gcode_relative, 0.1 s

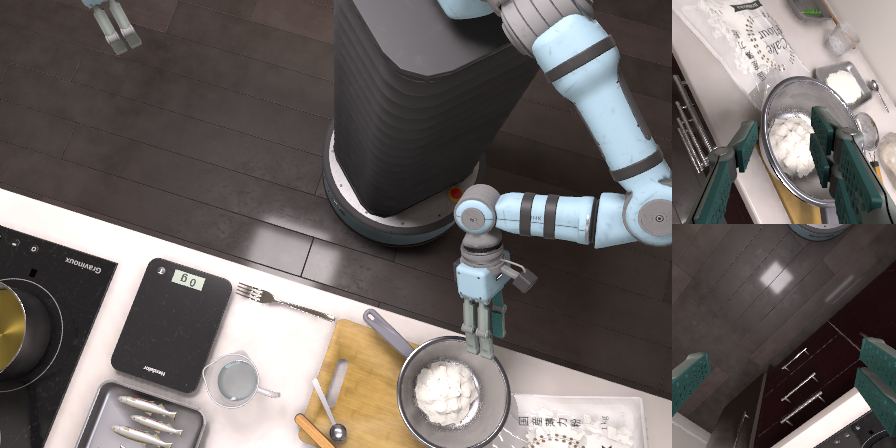R 552 -212 244, 0 0 -100, 0 100 0, 120. L 237 550 150, 20 77 -61, 85 18 50, 48. Camera 493 493 1189, -11 -21 -97, -89 46 0

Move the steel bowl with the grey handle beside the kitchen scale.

T1 G91 G1 X0.0 Y0.0 Z0.0 A0.0 B0.0 C0.0 S120.0
T2 G91 G1 X-4.4 Y1.6 Z-3.6 A0.3 B-0.4 C0.5 S48.0
